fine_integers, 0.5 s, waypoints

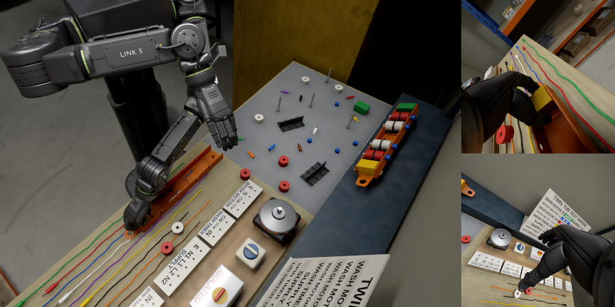R 574 11 1241, 0 0 -100, 100 0 0, 81, tips 13 -10 103, 18 89 104, 3 90 105, -11 90 102, -24 88 86. L 474 -233 887, 1 4 -100, -22 98 4, 46, tips 13 -10 104, 20 -68 105, 5 -68 105, -8 -33 54, -18 -33 48. Base. Camera 962 -238 1748, -50 35 -79, 57 82 1
57404,1114,124148,-22206,-22206,26,8060,1253,-1036,10329,1775,8899,10427,331,8962,10528,-1055,8990,10218,-2367,8784,8576,47357,-23343,88738,-3411,31059,652,4554,1256,-1033,10436,1951,-6845,10539,483,-6849,10549,-800,-3341,5413,-1819,-3294,4805,0,0,0

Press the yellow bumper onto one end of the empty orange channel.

57421,1014,124147,-22202,-22202,27,8060,1252,-1034,10329,1776,8898,10428,330,8961,10529,-1056,8989,10218,-2367,8783,8577,48861,-18155,93142,-5580,31027,249,132,1467,-4279,9653,1894,-5081,10298,492,-5053,10145,-846,-3335,5373,-1679,-3231,4769,2,-10,-1
